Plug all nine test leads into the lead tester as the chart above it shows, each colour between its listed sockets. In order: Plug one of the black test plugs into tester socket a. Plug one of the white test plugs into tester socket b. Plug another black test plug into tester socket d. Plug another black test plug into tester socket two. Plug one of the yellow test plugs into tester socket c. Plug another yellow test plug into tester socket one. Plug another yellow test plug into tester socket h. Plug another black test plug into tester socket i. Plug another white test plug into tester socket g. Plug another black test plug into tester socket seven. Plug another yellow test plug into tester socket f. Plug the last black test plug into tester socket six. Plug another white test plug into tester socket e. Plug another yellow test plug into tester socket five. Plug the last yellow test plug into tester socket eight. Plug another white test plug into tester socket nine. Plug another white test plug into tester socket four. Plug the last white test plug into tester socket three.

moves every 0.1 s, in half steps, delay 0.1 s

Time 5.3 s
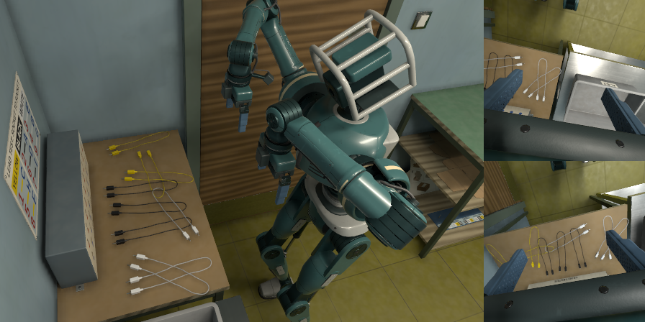C545 R510681477500600500531501405110e526626549 L532678408500600501533501406110e581636352

R500500509488524488460 L493512544525486497460
R503498519475546477460 L487518591550472493460
R501498520470556470460 L485514610558464487460e477522494
R502496513469554468460 L485504605558464483460e479520494
R502492504468552467460 L489494595557462479460e480522492
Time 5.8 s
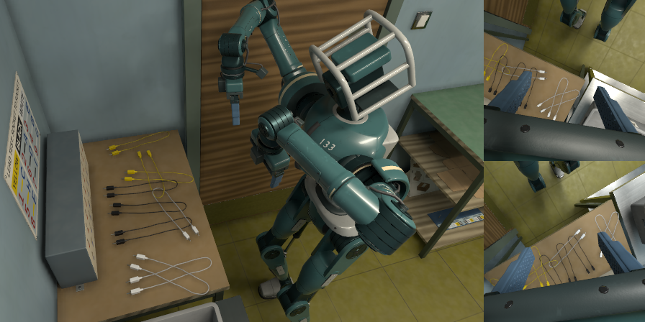C545 R510680480515596477493478403080e527634562 L529680428503593538555530422078e577640351

R500488500467550465460 L488484588557462474460e481524489
R495486498468550462460 L486474580555462471460
R492482497468548462460 L482468573551462468462
R488478495465546461500 L480462563549462465500
R485476492465546461500 L478460555550464462500
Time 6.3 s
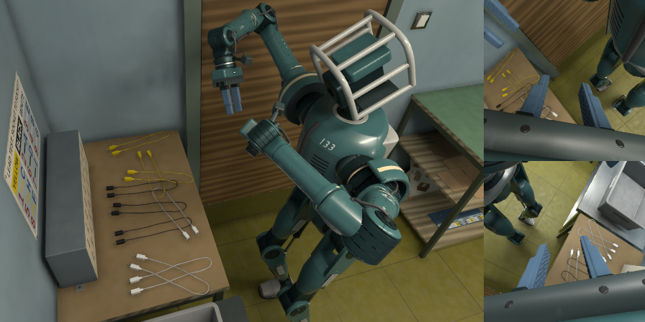C545 R509676479526576440443462427035e530649576 L525674448504564577585538464033e571646349

R479474494466544459500 L474456546549464460500
R475470494465542457500 L469456537547466459500e489524492
R471466496463540456500 L465456528545468456500
R467466501462538454500 L461458521544470454500
R462466503464536453500 L459458511542470455500
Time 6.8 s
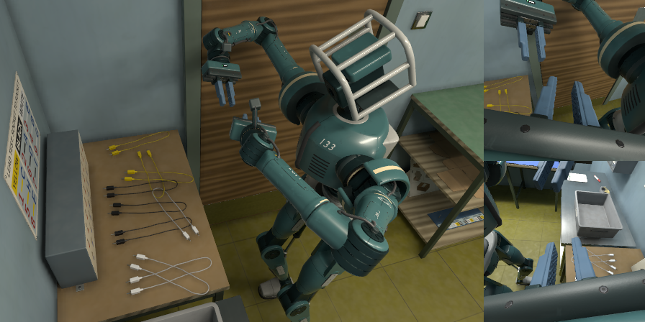C545 R502668477521540411409476467022e533665585 L516662457495526596600507504022e568653347

R459466507464536453500 L455462504541470453500
R454466511463534451500 L452466497542472450500
R451468518461532452500 L449470492542474450500
R443472521460530451500 L446476484542474450500
R443476526460528451500 L446482480541474451500
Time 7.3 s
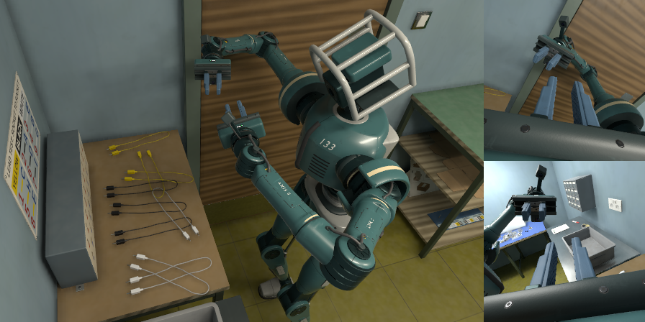C545 R490659481502501400401514499022e537681589 L503654456474496596588458522022e564664345

R441480529462528450500 L442488473540476449500
R439486534462526450500 L442492468542478448500
R436492538459524449500 L442500464542478448500
R434500542457524450500 L440510460542476448500
R434508543459524449500 L441518458542476450500
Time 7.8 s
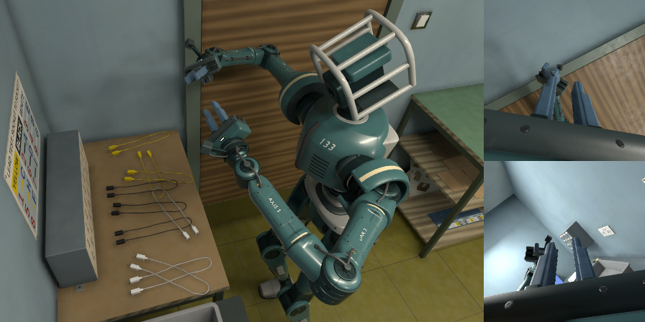C545 R473656490472471409420560506022e541693590 L488653447448480583553416513022e562679344

R435516545459522449500 L444526454542478450500
R436524547458522447500 L447534450542478448500e493590512
R439532548457520450500 L448540450542478448500e495588516
R442542549457520450500 L453550450542478448500
R442552549458520447500 L457556448542476450500
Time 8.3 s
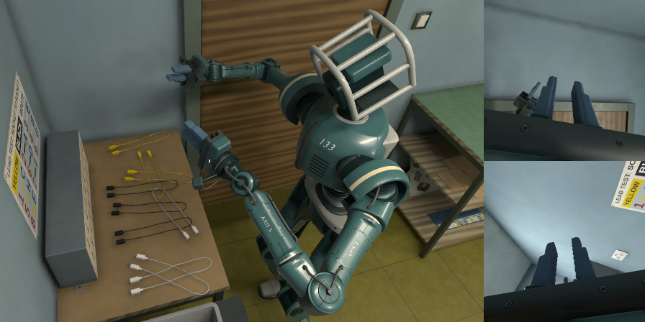C545 R456663503439461431456589488022e544710587 L474663435423483562508402483022e560701347

R446560544458518447500 L462564445541474451500
R451568542458518447500e507586456 L466570445541474451500
R459578538458518447500e509592446 L473576449541474451500
R465588533458518447500e510586439 L478584451542474450500
R470594530460520446500 L487590451540472449500
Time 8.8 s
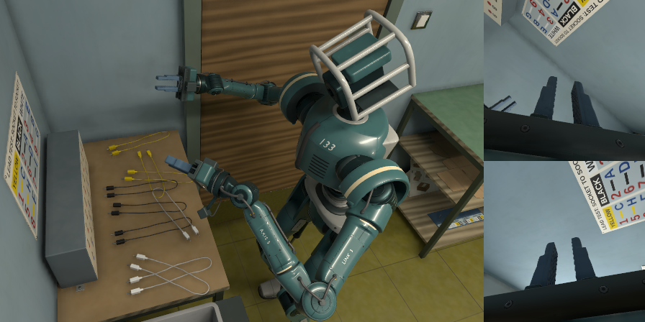C545 R444682513414476455498590456022e546731575 L466683420408503539474420445022e562718353

R478600524460520446500 L494594452538472450500
R488606517462520445500 L504598454538470450500
R494612510461518443500 L511602454538468450500
R504614503463518442500 L520604459536466451500
R516618497466518443500 L528606462535466449500
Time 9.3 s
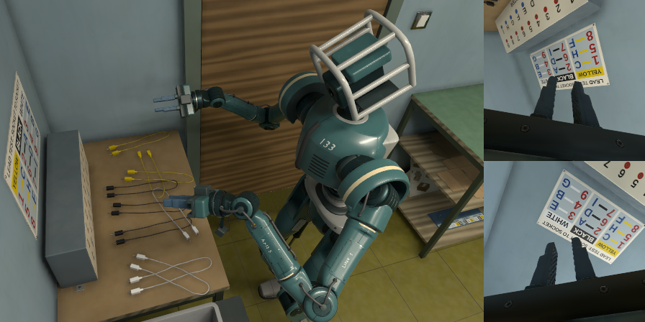C545 R440710517404511473528561426022e549747558 L468709408409536518467460415022e567728357

R528618489469520442500 L540606463533466448500e521522506
R538618481470518439500 L549606465531464449500e521520503
R549614474472518438500 L558606469528462448500
R562612467474518437500 L561596475525464452500
R575606463477518435500 L539558485515478471500
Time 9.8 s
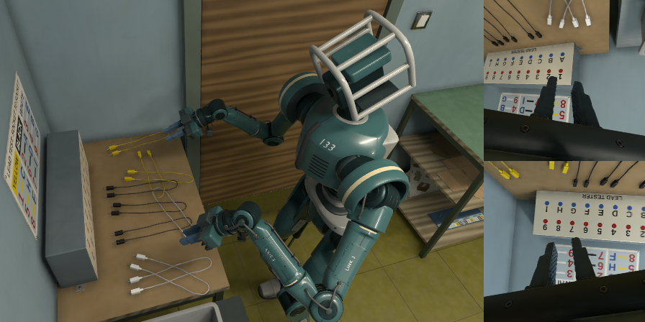C545 R451741511419555479536519409022e553755545 L481737399430571506489497401022e573734358

R581596460481514438500 L515520495505492488500
R554558474490508461500 L502502499
R520520490e501504484
hold
R498498501500500500500
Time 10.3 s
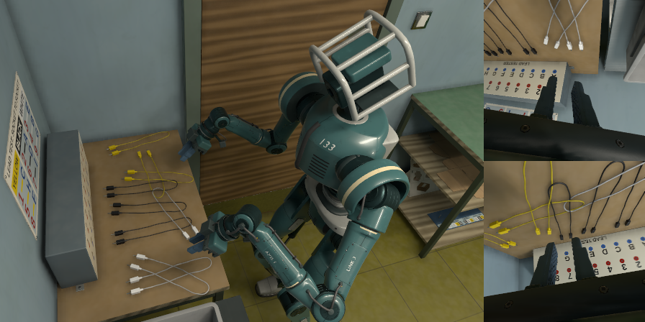C545 R463754506437574479532500405022e555757538 L483739399433574505493500400022e574735358

hold
B504496500
B513490500
R498502501 B523482500
R496504502 B531476500
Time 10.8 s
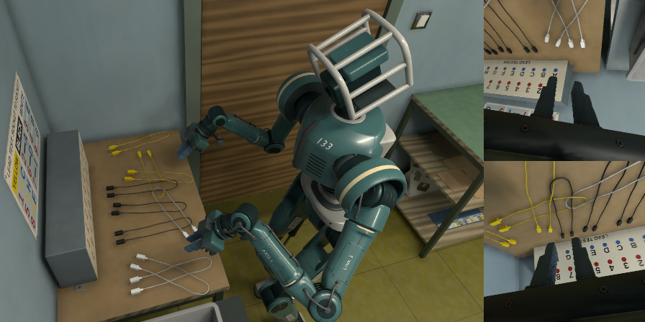C545 R457754508436574479532500405022e549757541 L478739401433574505492500400022e568735360

B538471500
B542468500
B544466501
B544466501
B543467500
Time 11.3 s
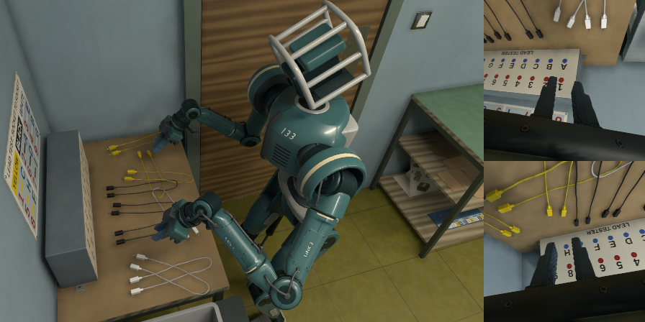C545 R430754517437574478532500405022e523757550 L451739410433574505493500400022e542735369

B538471500
B532476500
B524482500
B514489500
B505495500
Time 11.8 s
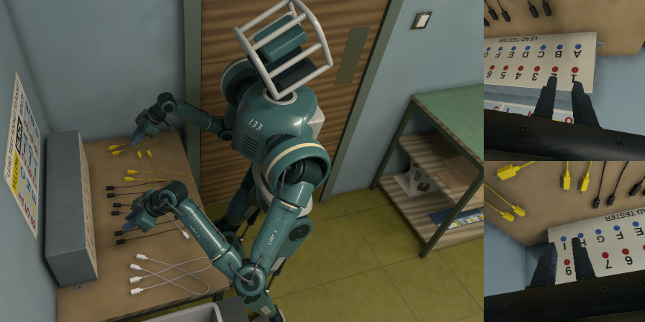C545 R412754523437574478532500405022e505757556 L432739416433574505493500400022e523735376

hold
hold
hold
hold
hold
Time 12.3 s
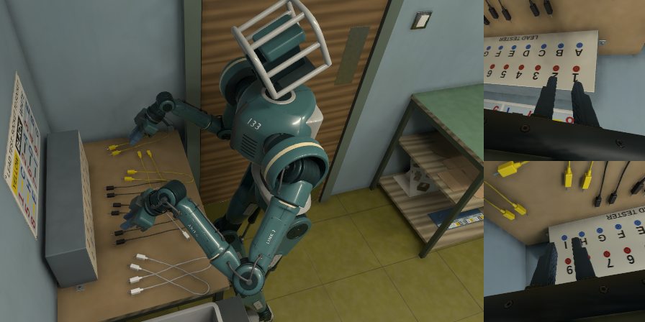C545 R412754523437574479532500405022e505757556 L433739416433574505493500400022e524735376

L497506504500498500500
L485532523500492500500
L470562544500484500500
L464578553500480500500
L465580555500478500500
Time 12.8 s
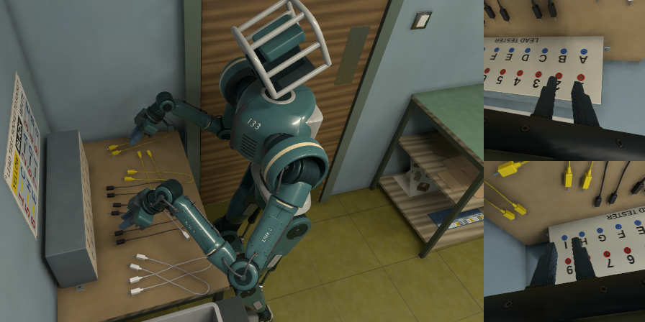C545 R412754523437574479532500405022e505757556 L428750423433574499502500400022e520740384

L465578555500478500500
L465578555500478500500
L465580555500480500500
L466580553500480500500
L472582543500484500500
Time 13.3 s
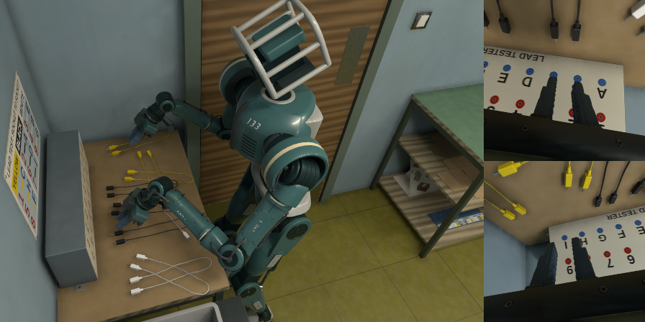C545 R412754523437574479532500405022e505757556 L418771438435574485522500402022e514747404

L480580532500488500500e491508545
L490552516
hold
hold
L500500500
L497506499500498500500
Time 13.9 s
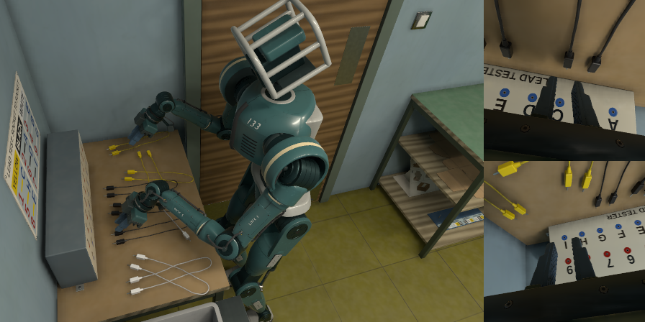C545 R412754523436574479532500405022e505757556 L416782442435574482527500404022e513748410

L494528496502488499500
L491550495502480499500
L492552497500486500500
L497540499500494500500
L500522500
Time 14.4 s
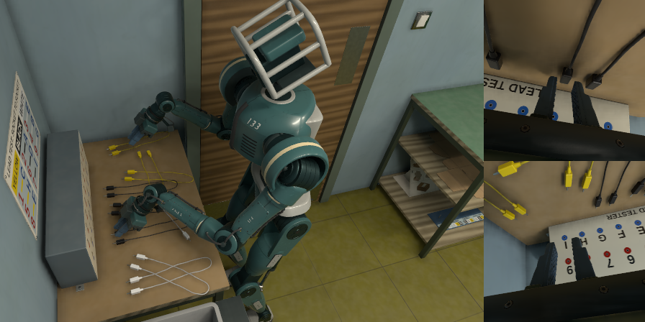C545 R412754523437574479532500405022e505757556 L414791441438574476536500407022e512749415

L500512500
L500512500502500499478
hold
hold
hold
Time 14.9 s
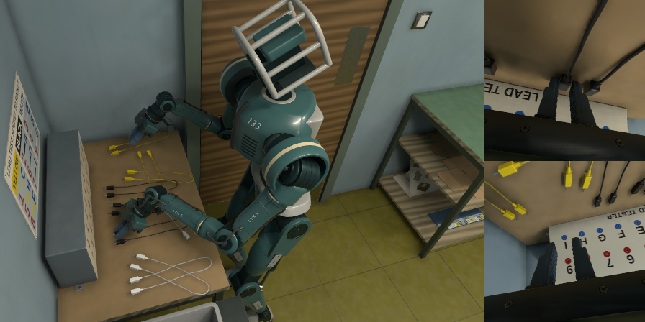C545 R412754523436574479532500405022e505757556 L414791441437574475537500407013e512749415

hold
hold
L501476502
L503444496
L506428466500502500500e500490460
